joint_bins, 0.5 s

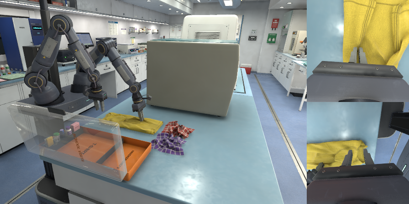R joints -43 44 -15 122 -1 21 123, 332 -8 106, 0 13 -99, -100 0 0, 34. L joints -29 69 -37 87 30 24 -12, 567 125 20, 21 0 -98, 0 -100 0, 6. Torso joints 596. Base. Camera 1077 -946 579, -35 87 -34, 93 38 2

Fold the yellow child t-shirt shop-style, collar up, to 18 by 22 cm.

128 128 128 128 128 128 128 79 128 128 128 128 128 128 128 3 128 128 128 128
